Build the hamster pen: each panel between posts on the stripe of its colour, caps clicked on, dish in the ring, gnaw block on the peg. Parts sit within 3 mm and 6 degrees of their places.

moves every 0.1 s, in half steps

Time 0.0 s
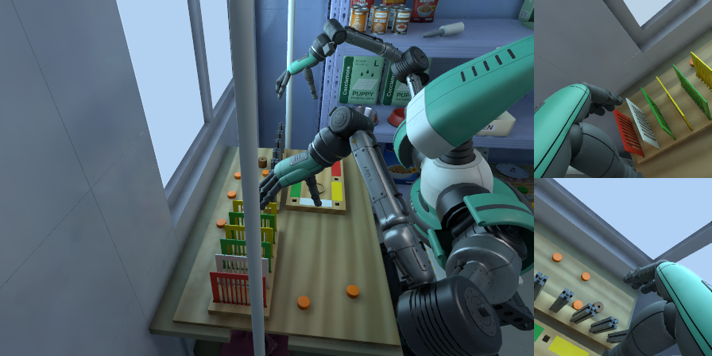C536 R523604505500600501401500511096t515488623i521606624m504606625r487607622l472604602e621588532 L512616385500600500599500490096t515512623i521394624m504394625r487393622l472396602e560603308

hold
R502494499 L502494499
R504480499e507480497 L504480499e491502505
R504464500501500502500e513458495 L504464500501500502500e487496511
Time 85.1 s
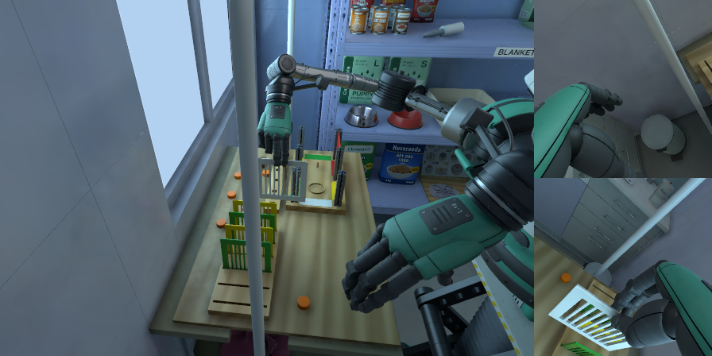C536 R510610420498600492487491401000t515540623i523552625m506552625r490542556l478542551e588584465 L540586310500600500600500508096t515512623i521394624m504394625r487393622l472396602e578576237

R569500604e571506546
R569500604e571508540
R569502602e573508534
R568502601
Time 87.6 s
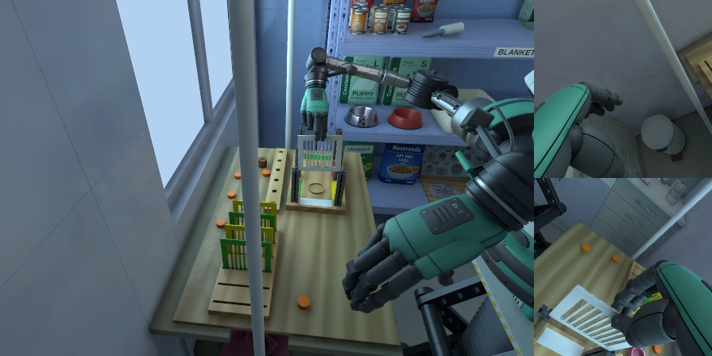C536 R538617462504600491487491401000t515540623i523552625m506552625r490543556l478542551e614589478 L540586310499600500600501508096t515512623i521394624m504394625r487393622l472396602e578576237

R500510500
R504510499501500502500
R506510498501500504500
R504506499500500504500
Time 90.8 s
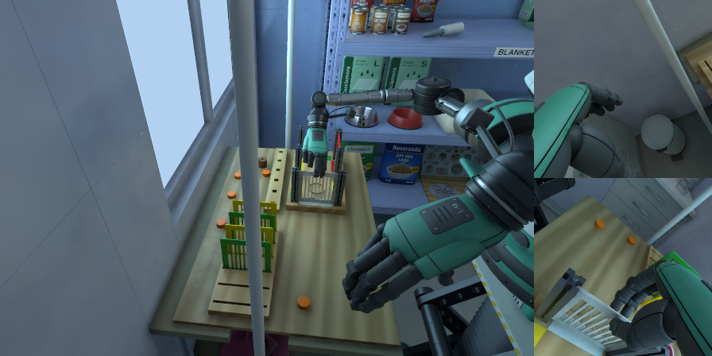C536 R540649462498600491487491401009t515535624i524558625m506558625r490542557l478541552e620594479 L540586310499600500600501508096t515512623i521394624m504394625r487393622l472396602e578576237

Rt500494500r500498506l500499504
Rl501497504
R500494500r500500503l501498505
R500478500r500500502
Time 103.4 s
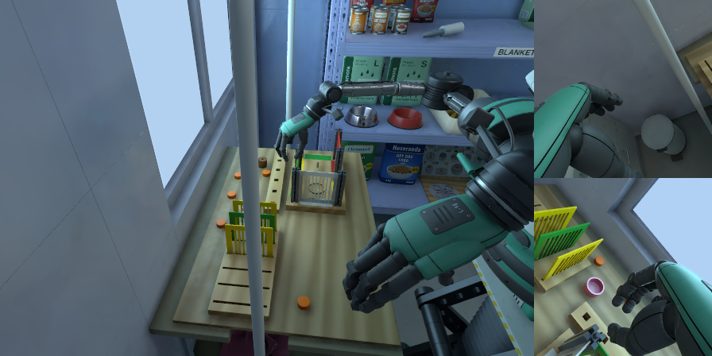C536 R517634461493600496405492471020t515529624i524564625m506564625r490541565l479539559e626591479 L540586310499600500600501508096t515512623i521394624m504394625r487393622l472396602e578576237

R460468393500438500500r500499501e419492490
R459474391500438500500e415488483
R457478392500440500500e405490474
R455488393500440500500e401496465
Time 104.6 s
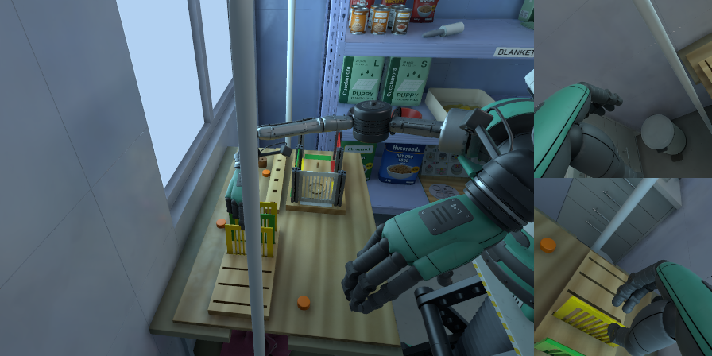C536 R487652408500600493486493401020t515529624i524564625m506564625r490540566l479539559e569598445 L540586310499600500600501508096t515512623i521394624m504394625r487393622l472396602e578576237

R494544500
R498520501500500500500
hold
hold
hold
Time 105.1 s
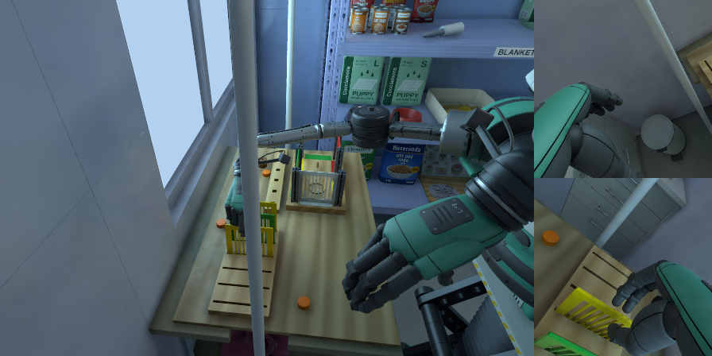C536 R486656408500600493486493401020t515529624i524564625m506564625r490540566l479539559e567601442 L540586310499600500600501508096t515512623i521394624m504394625r487393622l472396602e578576237

hold
R499498503
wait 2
R500498500i500499500m501499500
Rt500504500i500495500m501495500
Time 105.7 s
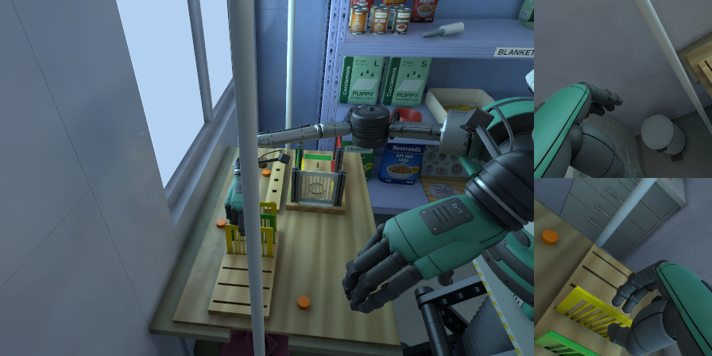C536 R486656408500600493486493401020t515529624i524564625m506564625r490540566l479539559e567601442 L540586310499600500600501508096t515512623i521394624m504394625r487393622l472396602e578576237

Ri500495500m500495500
Rt500504500i500494500m500494500
R500500500t500503500i500494500m500494500
Rt500503500i500494500m500494500
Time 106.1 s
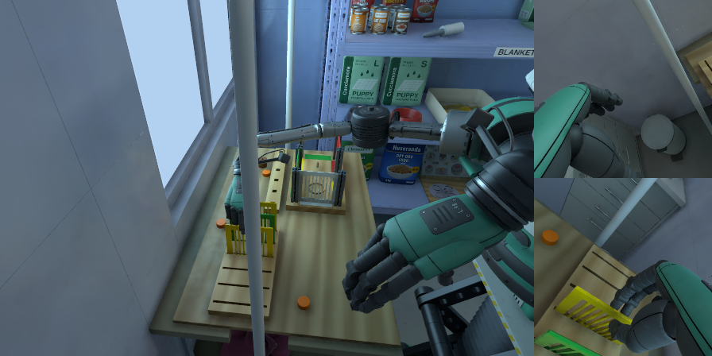C536 R486656408500600493486493401010t515533624i524558626m506558626r490540566l479539559e567601442 L540586310499600500600501508096t515512623i521394624m504394625r487393622l472396602e578576237

Rt500503501i500494500m500494500
Rt500504501i500495500
Rt500503500
Rt502517493i497492496m499492495r500500499l500500499
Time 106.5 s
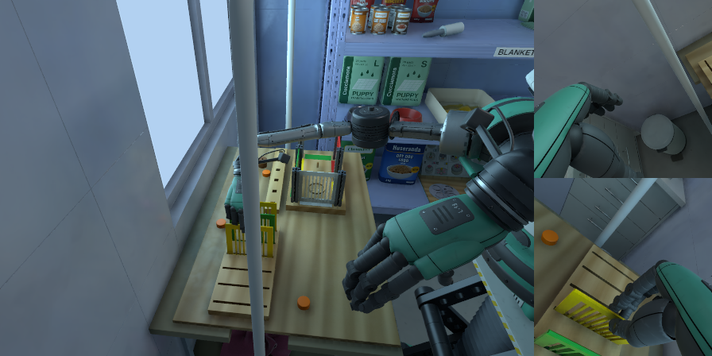C536 R486656408500600493486493401002t515536625i525552626m507552626r490540566l479539559e567601442 L540586310499600500600501508096t515512623i521394624m504394625r487393622l472396602e578575237

Rt505538479i494481490m498482488r500500497l500500498
Rt509552460i492473482m497474480l501500497
Rt510551459i492472482m497474480r500500497
R501488502t510551460i491471482m497473480r500500497l501501497
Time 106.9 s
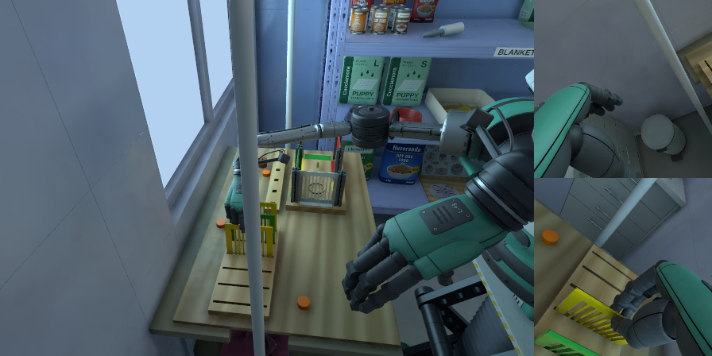C536 R486656408500600493486493401000t515539624i523551625m506551625r490540563l479539557e567601442 L540586310499600500600501508096t515512623i521394624m504394625r487393622l472396602e578576237

R501476502r500500497
R503460501r500500497l500500498
R503450501r500501497l500500498
R508428503
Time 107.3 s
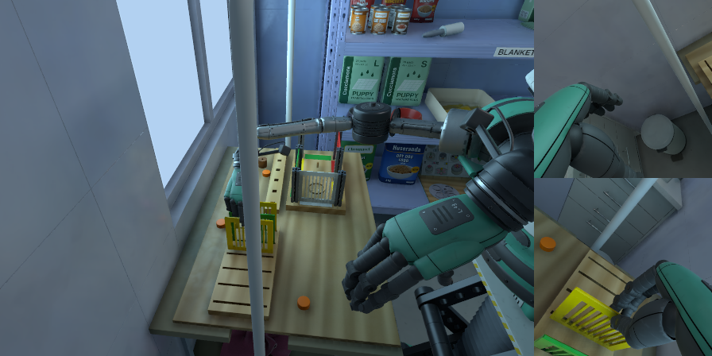C536 R486648408500600493486493401000t515539623i524551625m506551625r490540559l479540554e568598444 L540586310499600500600501508096t515512623i521394624m504394625r487393622l472396602e578576237

R516406503500502500500r500501498l500501498e515458529
R530392510501504502500e528452545
R544392520500506500500e539456554
R558400534500512500500r500501499l500501499e556462564
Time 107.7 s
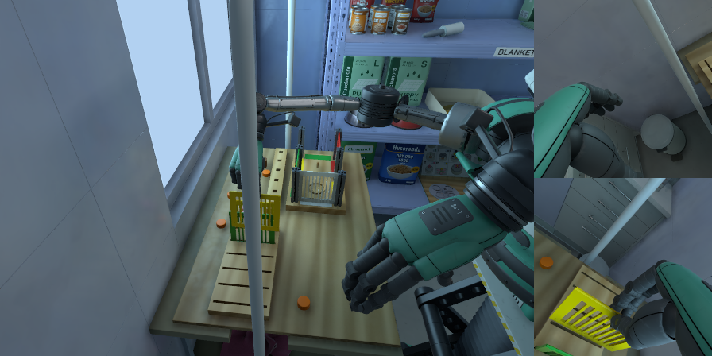C536 R492627410499600493483493402000t515539623i524551625m506551625r490541557l478541552e574588453 L540586310500600500600500508096t515512623i521394624m504394625r487393622l472396602e578576237

R567412547500518500500
R575426562499522498500
R581444572499528498500r499501499
R583456578500534500500
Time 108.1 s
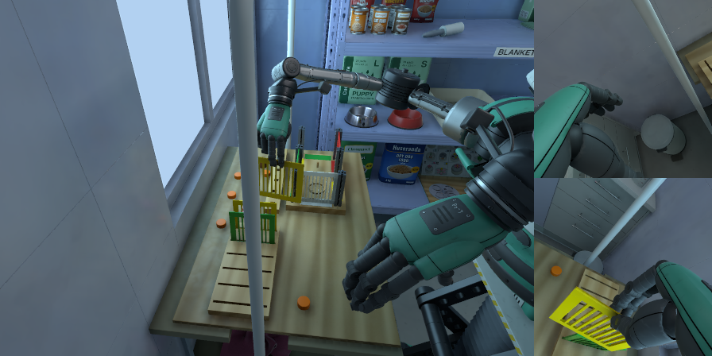C536 R506612420498600493470493405000t515539623i524551625m506551625r490542557l478542551e592584468 L540586310499600500600501508096t515512623i521394624m504394625r487393622l472396602e578575237

R583470584499540498500
R584480588499546498500
R583488590499550498500
R581494589499554498500
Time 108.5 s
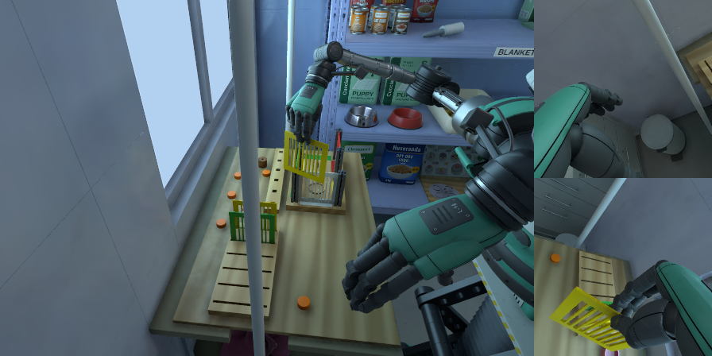C536 R525606438495600494442492419000t515539623i524551625m506551625r490542556l478542551e618586478 L540586310500600500600500508096t515512623i521394624m504394625r487393622l472396602e578575237

R578498588500558500500
R575502585500560500500e618522500
R571506580499560498500e606526492
R564510574499560498500e594526484
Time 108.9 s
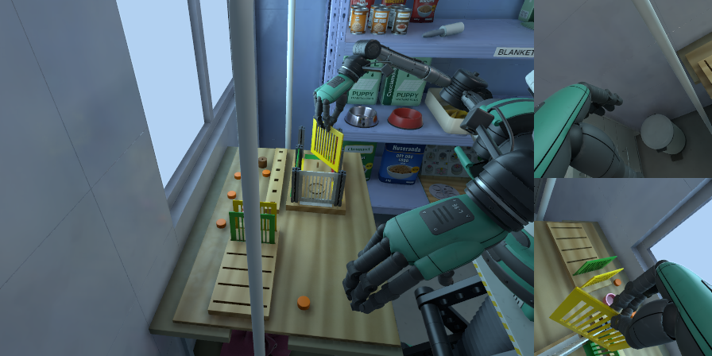C536 R544607458493600496410492457000t515539623i524551625m506551625r490542556l478542551e644591478 L540586310500600500600500508096t515512623i521394624m504394625r487393622l472396602e578576237

R559510572500560500500
R558512568499558498500
R553512561501556497500
R541516546502544499500
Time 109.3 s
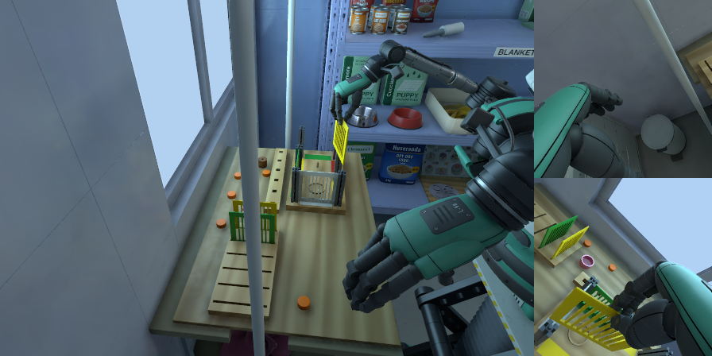C536 R556609471492600497400492494000t515539623i524551625m506551625r490542556l478542551e661594473 L540586310499600500600501508096t515512623i521394624m504394625r487393622l472396602e578576237

R524520529500528500500
R511516513499514498500
hold
R500500500
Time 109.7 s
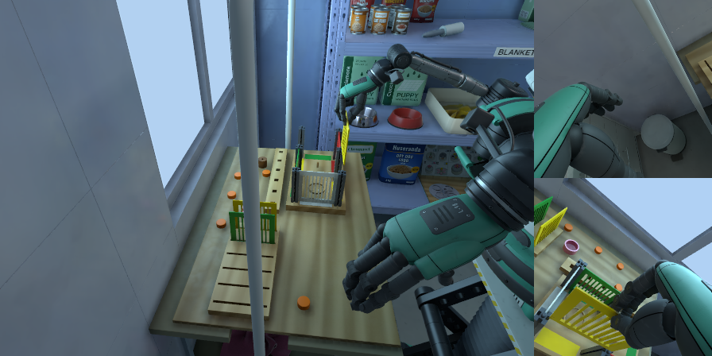C536 R561612477493600499401493513000t515539623i524551625m506551625r490542556l478542551e666594470 L540586310499600500600501508096t515512623i521394624m504394625r487393622l472396602e578576237

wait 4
R499500498
hold
hold
hold
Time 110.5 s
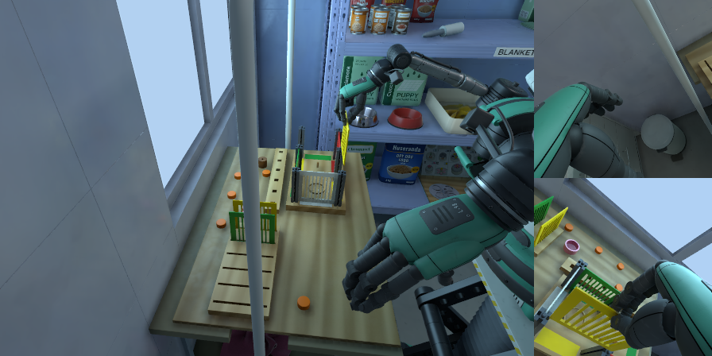C536 R560613476493600499401493513000t515539623i524551625m506551625r490542556l478542551e666594470 L540586310499600500600501508096t515512623i521394624m504394625r487393622l472396602e578576237

R500502500503500501500
R499506496
R500510494503502501500t509550461r500501500
R500510494504502500500
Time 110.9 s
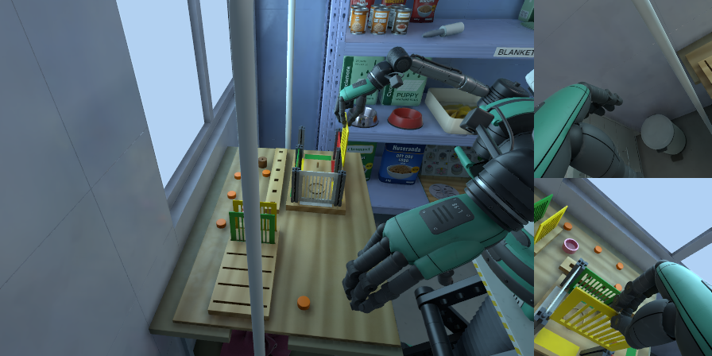C536 R560614476492600501401492513000t515539623i524551625m506551625r490543556l478542551e667594470 L540586310499600500600501508096t515512623i521394624m504394625r487393622l472396602e578576237

R500510494504502500500
R499510496504502500500
R499510496
R499510496503500501500
